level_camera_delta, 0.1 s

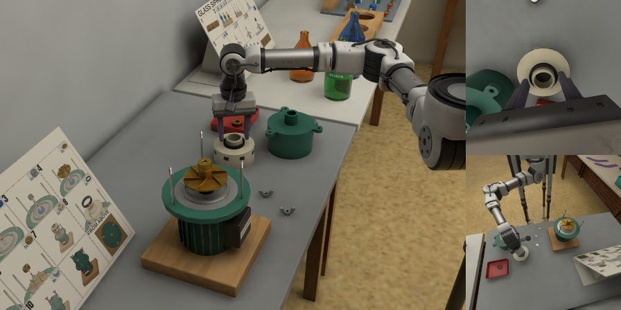R -6 770 1202, 0 100 0, -99 0 -13, 58. Base. Camera 845, -1 57 82, 100 1 0

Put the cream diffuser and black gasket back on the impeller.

R500506500500500500500
